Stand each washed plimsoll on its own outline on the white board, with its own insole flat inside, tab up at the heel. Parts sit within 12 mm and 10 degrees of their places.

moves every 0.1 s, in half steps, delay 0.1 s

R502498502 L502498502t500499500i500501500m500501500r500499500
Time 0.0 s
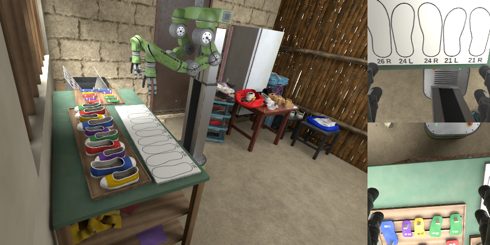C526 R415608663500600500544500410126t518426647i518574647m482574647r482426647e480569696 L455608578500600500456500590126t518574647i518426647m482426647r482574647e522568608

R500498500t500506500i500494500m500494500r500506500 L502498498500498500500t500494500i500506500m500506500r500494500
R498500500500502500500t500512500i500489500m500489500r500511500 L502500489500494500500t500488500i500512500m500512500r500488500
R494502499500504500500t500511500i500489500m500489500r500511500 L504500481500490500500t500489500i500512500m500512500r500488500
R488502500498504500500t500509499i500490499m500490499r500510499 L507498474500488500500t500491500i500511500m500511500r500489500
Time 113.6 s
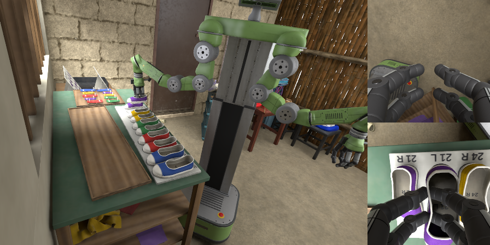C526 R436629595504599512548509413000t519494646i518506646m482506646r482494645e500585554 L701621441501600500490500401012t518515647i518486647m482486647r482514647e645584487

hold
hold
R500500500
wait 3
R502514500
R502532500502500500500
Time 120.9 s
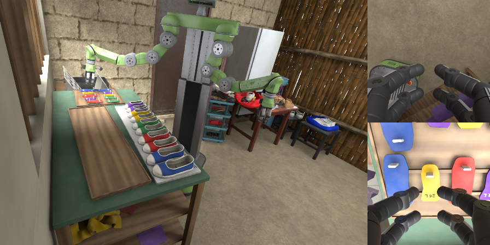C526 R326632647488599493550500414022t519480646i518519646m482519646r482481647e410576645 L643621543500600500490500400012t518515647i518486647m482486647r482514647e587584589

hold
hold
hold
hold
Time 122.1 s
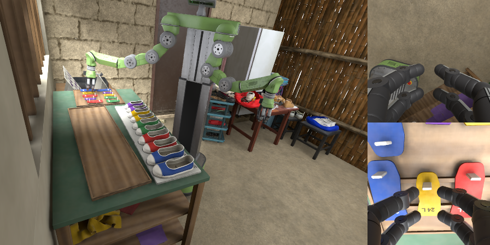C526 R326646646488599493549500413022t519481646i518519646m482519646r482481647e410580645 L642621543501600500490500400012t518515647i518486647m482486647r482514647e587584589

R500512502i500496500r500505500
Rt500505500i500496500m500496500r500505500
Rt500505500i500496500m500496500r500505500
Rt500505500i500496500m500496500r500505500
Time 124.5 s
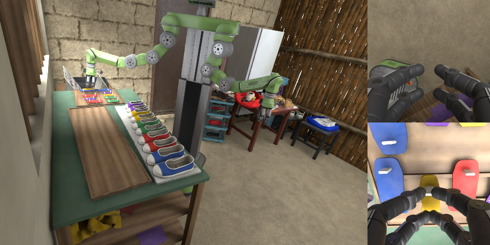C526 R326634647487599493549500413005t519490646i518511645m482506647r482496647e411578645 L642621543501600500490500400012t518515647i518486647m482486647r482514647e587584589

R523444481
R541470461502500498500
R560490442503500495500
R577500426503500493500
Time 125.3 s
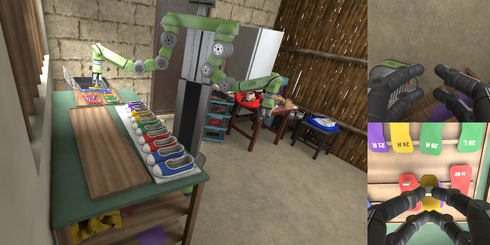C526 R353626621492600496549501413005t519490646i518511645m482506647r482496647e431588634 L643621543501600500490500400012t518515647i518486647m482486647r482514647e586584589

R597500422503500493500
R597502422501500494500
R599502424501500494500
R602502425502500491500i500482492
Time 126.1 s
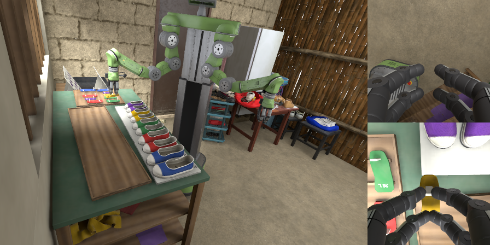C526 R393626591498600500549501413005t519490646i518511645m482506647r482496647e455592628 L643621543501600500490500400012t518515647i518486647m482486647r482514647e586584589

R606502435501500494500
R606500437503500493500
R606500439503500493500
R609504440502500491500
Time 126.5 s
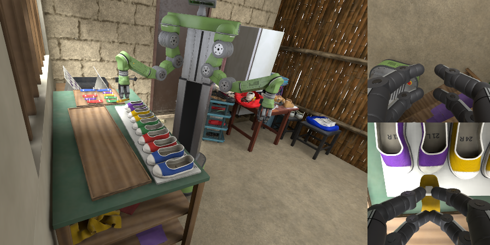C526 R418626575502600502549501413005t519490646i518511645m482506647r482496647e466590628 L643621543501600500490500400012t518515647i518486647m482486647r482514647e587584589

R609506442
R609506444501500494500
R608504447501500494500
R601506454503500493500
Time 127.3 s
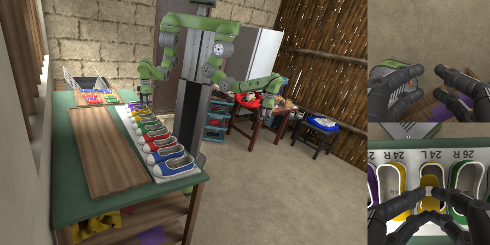C526 R455628557507600505549501413005t519490646i518511645m482506647r482496647e471589625 L643621543500600500490500400012t518515647i518486647m482486647r482514647e587584589

hold
hold
hold
hold
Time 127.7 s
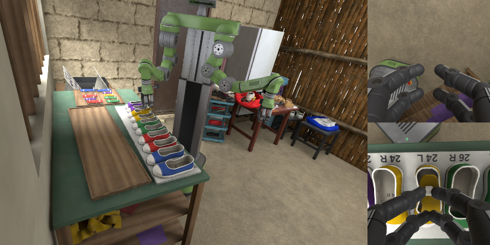C526 R456629556508600505549500413005t519490646i518511645m482506647r482496647e472589624 L643621543500600500490500400012t518515647i518486647m482486647r482514647e587584589

hold
R498500502
R496500503
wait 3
R501508504
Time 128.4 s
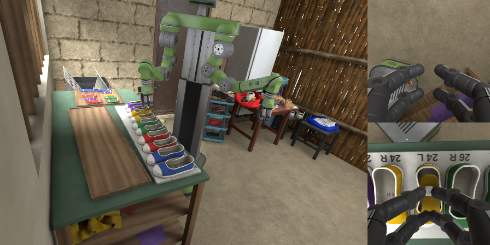C526 R456629556509600505549500413005t519490646i518511645m482506647r482496647e471590624 L643621543500600500490500400012t518515647i518486647m482486647r482514647e587584589

R501520504502500500500
R501528504e500510502
R498532502e501506506
R498534502e502508508
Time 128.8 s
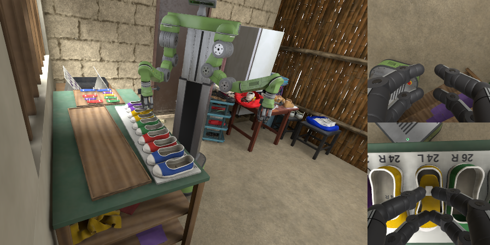C526 R456633557509599506549501413005t519490646i518511645m482506647r482496647e472592625 L643621543500600500490500400012t518515647i518486647m482486647r482514647e587584589

R498534502e501508506
R501528504498498500500
R501522504497498505500t500510495i500487494m500481490r500518490
R503516504494500509500t500504498i500495498m500493497r500506497
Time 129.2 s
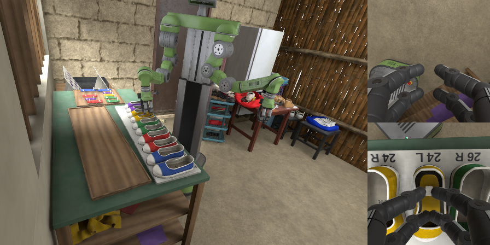C526 R456640557508600506550501413005t519490646i518511645m482506647r482496647e472594626 L643621543500600500490500400012t518515647i518486647m482486647r482514647e587584589

R505510505490500514500t500499500i500501500m500501500r500499500
Rt500499500i500501500r500499500
Rt500498500i500501500m500502500r500499500
Rt500498500i500502500m500502500r500498500
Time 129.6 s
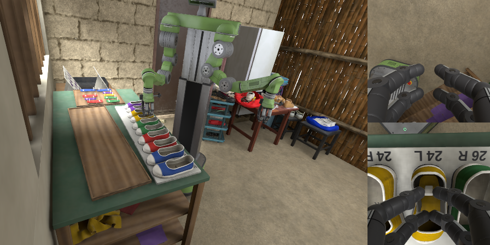C526 R457642557501600501550501413009t519488646i518513646m482508647r482494647e474596630 L643621543500600500490500400012t518515647i518486647m482486647r482514647e587584589

Rt500496500i500504500m500505500r500495500
Rt500495500i500505500m500508499r500491499
Rt500497501i500504501
Rt500499501i500501501m500504500
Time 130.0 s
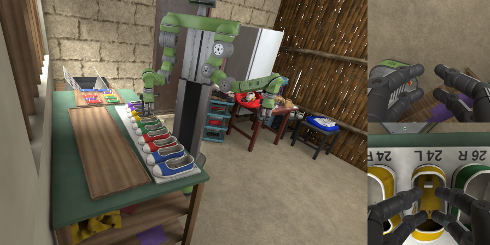C526 R457642557501600501550500413016t519484646i518517646m482512647r482489647e474596629 L643621543500600500490500400012t518515647i518486647m482486647r482514647e587584589

Ri500499501
R500496502i500500501
R500480502t500504499i500495499m500494498r500506499
R496462503498500502500i500496498m500495498r500505499
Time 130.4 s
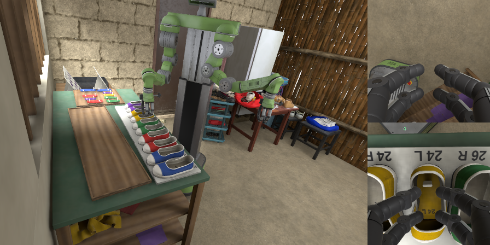C526 R457642557501600501550501413018t519483647i518517647m482516647r482484646e474596629 L643621543500600500490500400012t518515647i518486647m482486647r482514647e587584589

R487454507t500502499i500498499m500498499r500502499
R474456511500502500500t500497500i500503500m500504500r500495500
R447472520500504500500t500494500i500505501m500507501r500492501
R422490529500504500500t500495501i500505501
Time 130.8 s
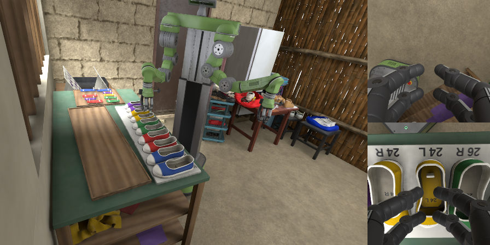C526 R454633558500600500549500413013t519485646i518515645m482513645r482487645e473592629 L643621543500600500490500400012t518515647i518486647m482486647r482514647e587584589

R404498541500504500500m500504501e489490508
R394500551500504502500e487488509
R393500557498506502500e487492509 Le500500500
R396500563499506504500e487496509 Le500504500
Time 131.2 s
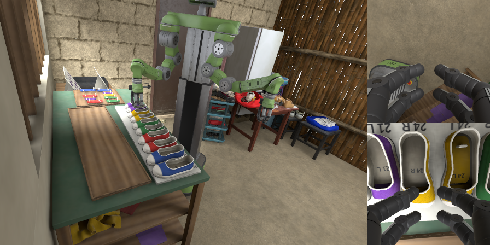C526 R435632566501600500546500411022t519480647i518519646m482519646r482481646e471590631 L643621543500600500490500400012t518515647i518486647m482486647r482514647e587584589

R399500570499506506500
R404500575499504506500
R408500581497504507500
R411500586497506507500
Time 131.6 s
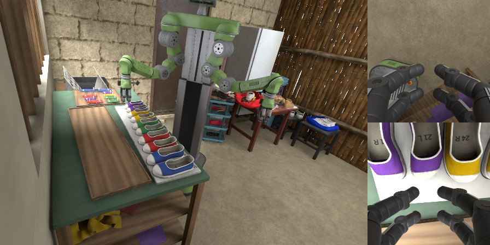C526 R411632582498600498543499410023t519480647i518519646m482519646r482481646e468589633 L643621543500600500490500400012t518515647i518486647m482486647r482514647e587584589

R418500591500506508500
R423500596500506508500
R429502599499504506500
R436504604499504506500
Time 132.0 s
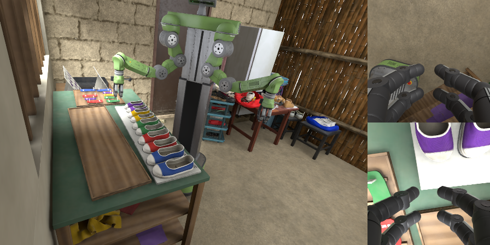C526 R395632599494600497539499408023t519480647i518519646m482519646r482481646e465590635 L643621543500600500490500400012t518515647i518486647m482486647r482514647e587584589

R441506607499506506500
R447506608499506506500
R456504602501504506500
R466506588501504506500
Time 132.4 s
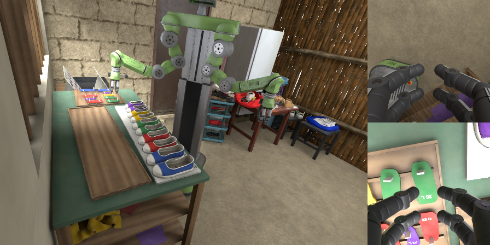C526 R382633622490599495536499407023t519480647i518519646m482519646r482481646e462590637 L643621543500600500490500400012t518515647i518486647m482486647r482514647e587584589

R478506563
R487504539501502504500
R495502517
hold
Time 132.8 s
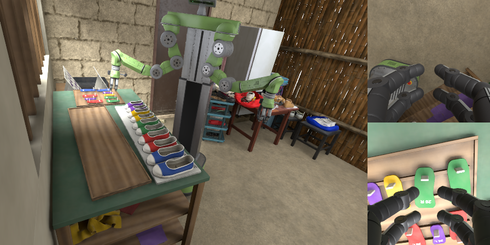C526 R377634636487599495534500406023t519480647i518519646m482519646r482481646e459591640 L643621543500600500490500400012t518515647i518486647m482486647r482514647e587584589

hold
hold
hold
hold
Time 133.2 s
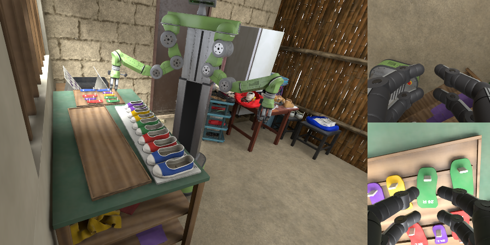C526 R377634636487599495534500406023t519480647i518519646m482519646r482481646e460591640 L643621543501600500490500400012t518515647i518486647m482486647r482514647e587584589

hold
R502500500
hold
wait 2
R496514503
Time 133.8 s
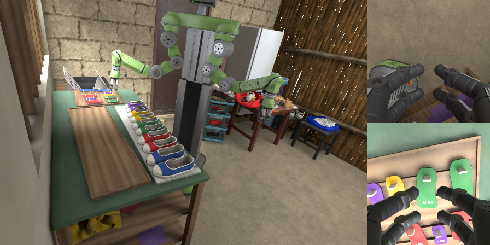C526 R377634636487599496534500406023t519480647i518519646m482519646r482481646e460591640 L643621543500600500490500400012t518515647i518486647m482486647r482514647e587584589

R493528503500502500500
R492540502
R494546501
R498542502
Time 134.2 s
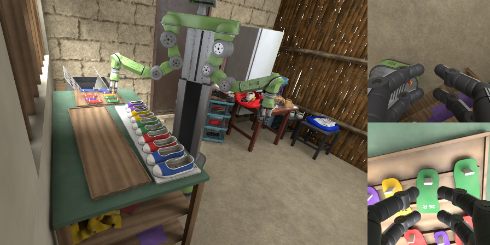C526 R376641637487599496533500406023t519480647i518519646m482519646r482481646e459593640 L643621543500600500490500400012t518515647i518486647m482486647r482514647e587584589

R498532502t500503500i500498500m500497500r500502500
R500522500t500505500i500496500m500495500r500504500
R502512502t500505500i500496500
R500504502t500505500i500496500m500495500r500504500
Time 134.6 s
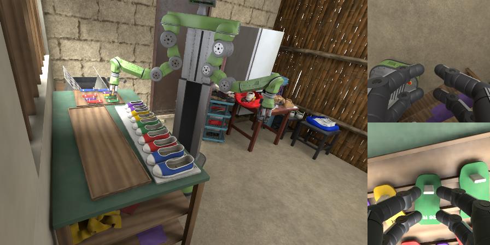C526 R375648637487599496533500406015t519485647i518516646m482515647r482484646e460596640 L643621543500600500490500400012t518515647i518486647m482486647r482514647e587584589

Rt500505500i500496500m500495500r500504500
Rt500505500i500496500m500495500r500504500
Rt500500499i500501500m500495500r500504501
Rm500495500r500504500
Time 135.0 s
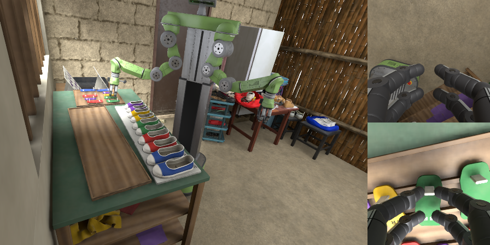C526 R375648637487599496533500406011t519488647i518515647m482511647r482487646e460596640 L643621543500600500490500400012t518515647i518486647m482486647r482514647e587584589

Rt500500499m500495500r500505500
Rm500495500r500505500
Rt500499500i500499500m500497500r500505500
Rt500502499i500495498m500496498r500504498
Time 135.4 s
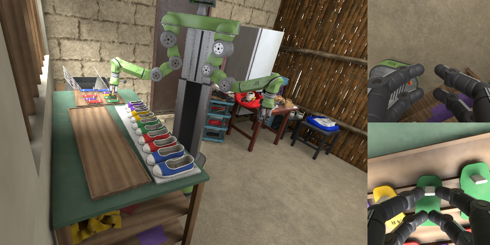C526 R375648637487599496533500406013t519487646i518516647m482506647r482492647e460596640 L643621543501600500490500400012t518515647i518486647m482486647r482514647e587584589

Rt500509497i500486495m500487493r500513494
Rt500515494i500479491m500479488r500520489
Rt500516493i500478490m500477487r500522488
R500496500
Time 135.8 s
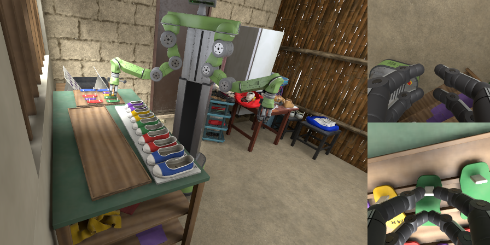C526 R375648637487599496533500406007t519489646i518513646m482504646r482494646e460596640 L643621543500600500490500400012t518515647i518486647m482486647r482514647e587584589

R500480500
R500458502
R502430502
R502412500
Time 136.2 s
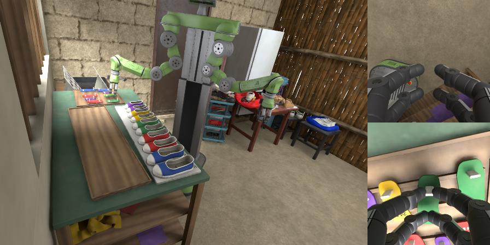C526 R375639637486599496533500406006t519490646i518512645m482504646r482494646e459593640 L643621543501600500490500400012t518515647i518486647m482486647r482514647e587584589

R504420487500500498500
R509444472
R518472448501498496500
R530490423501496496500
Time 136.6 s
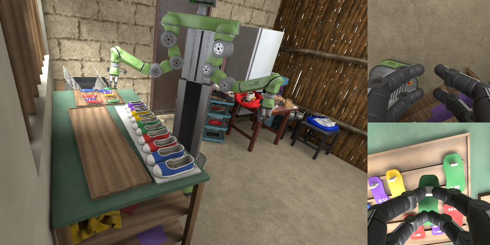C526 R378627630488599496533500406005t519490646i518512645m482504646r482494646e458588639 L643621543501600500490500400012t518515647i518486647m482486647r482514647e587584589

R540500403501496494500
R549500393501496494500
R557500391501496494500
R561500393501496494500
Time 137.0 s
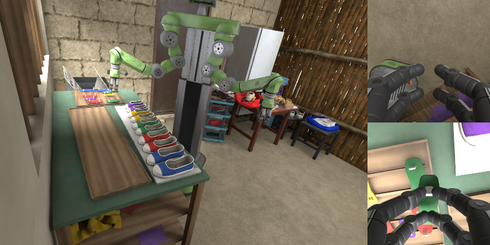C526 R388627608492600498536501407005t519490646i518512645m482504646r482494646e462589635 L643621543501600500490500400012t518515647i518486647m482486647r482514647e587584589

R566498396501494494500
R570498399501494494500
R575500400500496492500
R579500403500496492500
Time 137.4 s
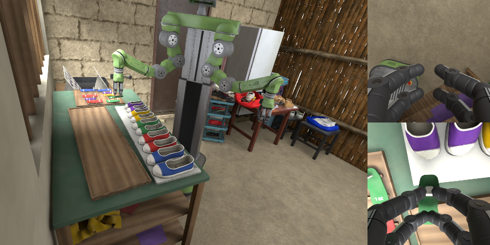C526 R401626588495600499539501408005t519490646i518512645m482504646r482494646e463588631 L643621543501600500490500400012t518515647i518486647m482486647r482514647e587584589

R584500408501494494500
R587500414501494494500
R592500419500496492500
R595500423500496492500
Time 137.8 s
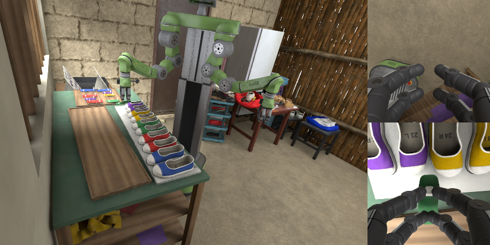C526 R422627566500600501543501410005t519490646i518512645m482504646r482494646e465588625 L643621543501600500490500400012t518515647i518486647m482486647r482514647e587584589

R600502426500494492500
R603502429501494494500
R606502435501496494500
R605504441500496492500
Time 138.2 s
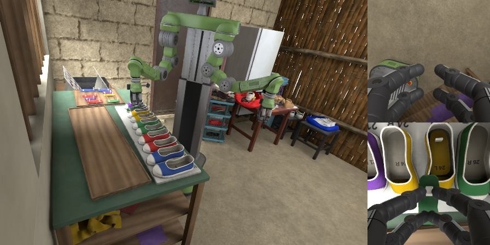C526 R441627552503600503546501411005t519490646i518512645m482504646r482494646e467588619 L643621543501600500490500400012t518515647i518486647m482486647r482514647e587584589

R596504451500496492500
R586504459501496494500
R560504474
R536502485499498496500
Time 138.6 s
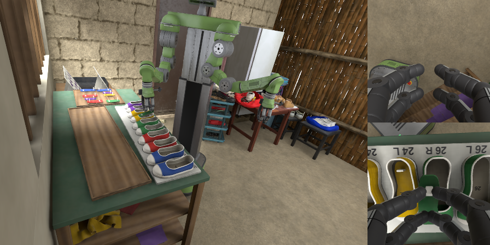C526 R461628542507600505548501413005t519490646i518512645m482504646r482494646e470589612 L643621543500600500490500400012t518515647i518486647m482486647r482514647e587584589

R515500495
hold
hold
hold
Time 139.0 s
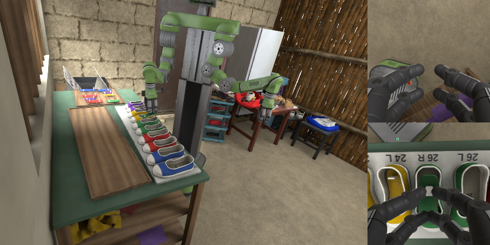C526 R465629541508600505549500413005t519490646i518511645m482504646r482494646e471590610 L643621543500600500490500400012t518515647i518486647m482486647r482514647e587584589

hold
hold
R498498502
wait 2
R499508504
R499518506498500502500
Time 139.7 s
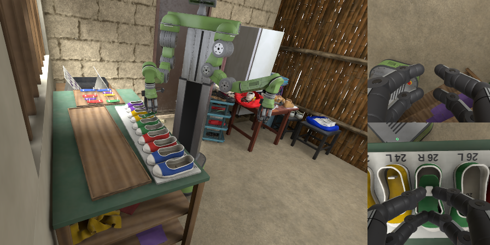C526 R465629541508600505549500413005t519490646i518511645m482504646r482494646e471590610 L643621543500600500490500400012t518515647i518486647m482486647r482514647e587584589

R499526504e503516507
R499532504e504510509
R501534504500500502500e502508510
R500534502
